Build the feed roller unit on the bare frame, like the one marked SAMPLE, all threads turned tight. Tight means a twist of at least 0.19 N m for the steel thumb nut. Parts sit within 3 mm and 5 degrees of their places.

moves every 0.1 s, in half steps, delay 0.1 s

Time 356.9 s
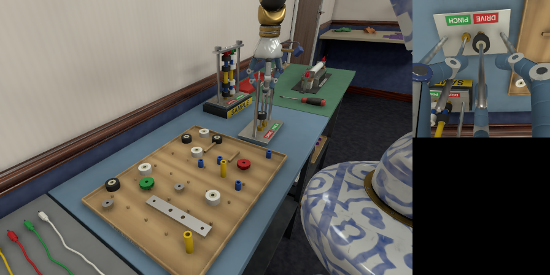C531 R541562431500600500408500461042t500471647i525515646m475514646e553467358

R491402482e514474462
R479416461500498500500
R464452434499494498500
R453488413499492498500
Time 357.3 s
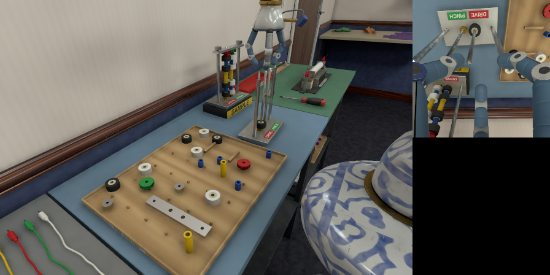C531 R539544427500600501408500461046t500468646i527515647m473515646e557461350

R449514406500490500500
R449528406500490500500
R450538408497490500500
R452544411497492500500
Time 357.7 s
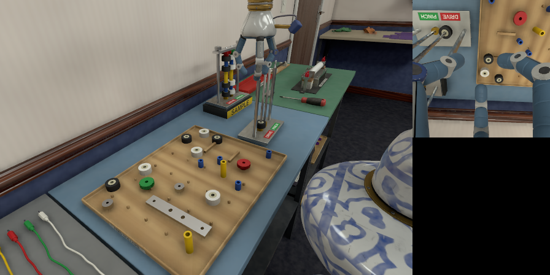C531 R526546405500600501411501454046t500468646i527515647m473515646e561456338

R453550413498492501500
R454554414500490500500
R456556416500490500500
R457558418498490501500
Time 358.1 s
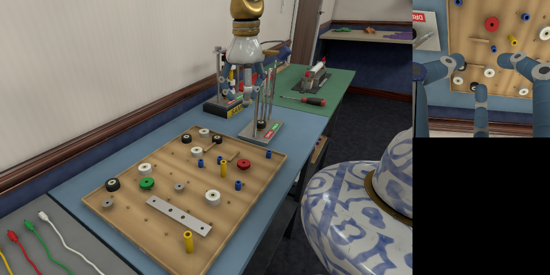C531 R517556389500600501414501449047t500468646i527515647m473515646e561455332

R456560420498490501500
R456562420498490501500
R458566422500492500500e455514483
R459568424500492500500e450518482
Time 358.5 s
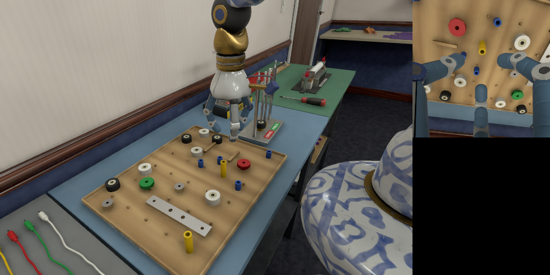C531 R506571369500600500419501442047t500468646i527515647m473515646e555456330

R461568427498492501500e448522486
R465566432498492501500
R471556447
R481544464
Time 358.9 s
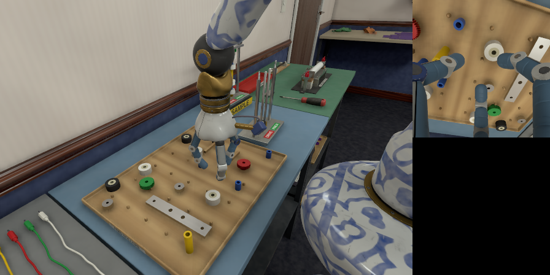C531 R498585356501600500422501438047t500468646i527515647m473515646e543461326

R491524484
hold
hold
hold
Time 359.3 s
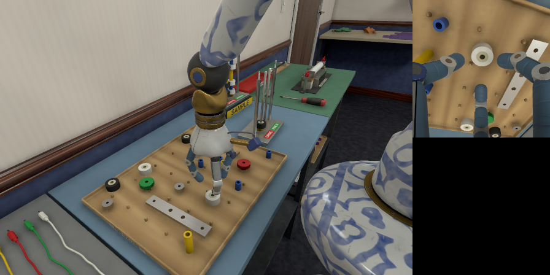C531 R495591351501600500422501437047t500468646i527515647m473515646e539464326

R499524498
R498548497
R497556500
R500550500
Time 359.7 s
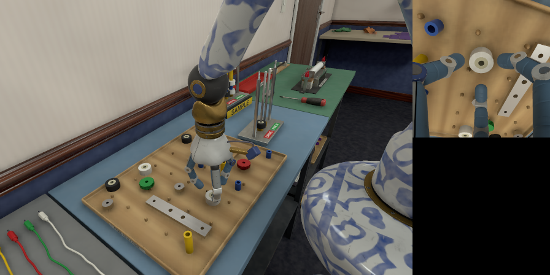C531 R495598351501600500422501437047t500468646i527515647m473515646e535466327

R500530500
hold
hold
hold
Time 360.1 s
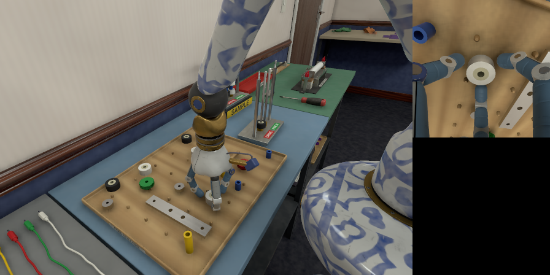C531 R495603351501600500422501437047t500468646i527515647m473515646e530470329

Rt500502500i498499500m502499500
Rt500504500i496498500m504498500
Ri496498500m504498500
Rt500504500i496498500m504498500
Rt500504500i496498500m504498500
Rt500504500i496498500m504498500
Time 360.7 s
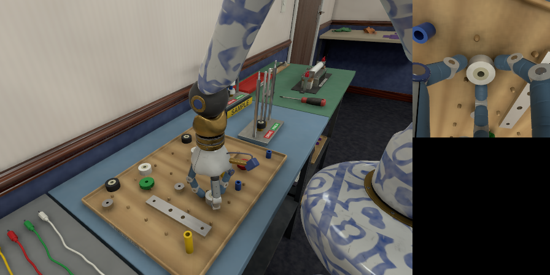C531 R495603351500600500422500437038t500472646i523513647m477513646e530470329

Rt500504500i496497500m504498500
Rt500501500i498499499m502499499
Rt500504498i494496497m506496497
Rt500507497i490494495m510494495
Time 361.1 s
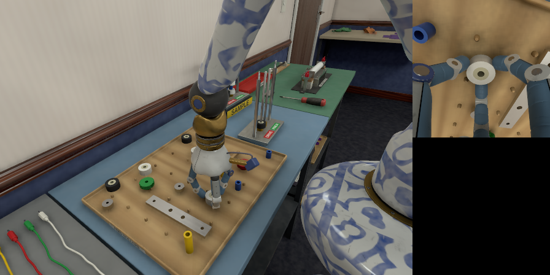C531 R495603351500600500422500437033t500475647i521512647m479512647e530470329

R501496502t500508497i489494495m511494495
R504476505
R505454511m509494496
R516434528
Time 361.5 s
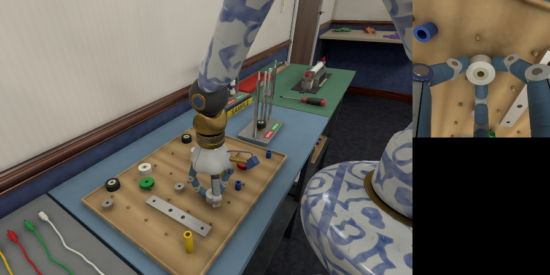C531 R495601351500600500422500438031t500476646i520511646m480512646e532469329

R526420545500502500500
R531416556
R533418562500504500500
R535422564
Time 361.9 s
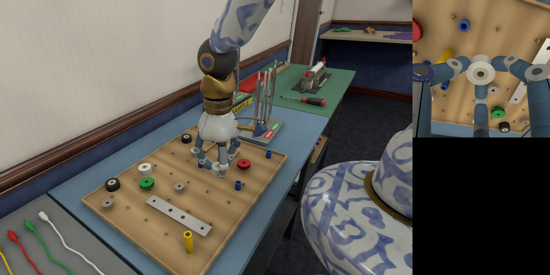C531 R500585359500600500421500438031t500476646i520511646m480511646e545460329

R537422567499504498500
R535426568500506497500
R537430570
R539432573500504500500
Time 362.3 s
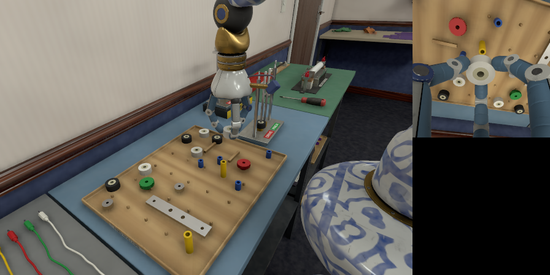C531 R508568374500600500419500441031t500476646i520511646m480511646e557456331

R541434576500504500500
R542440578502504499500
R542444578502504499500
R545448581500504500500e495504516
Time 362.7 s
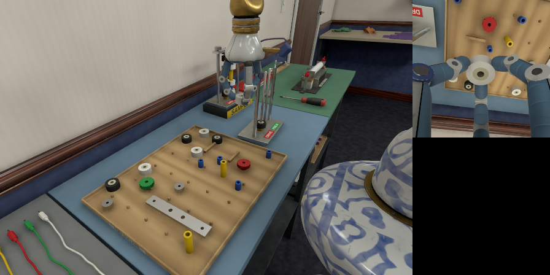C531 R516555388500600500418500443031t500476646i520511646m480511646e563454332

R546454586500504500500
R547462587502504499500
R549466590502504499500
R550476592500504500500
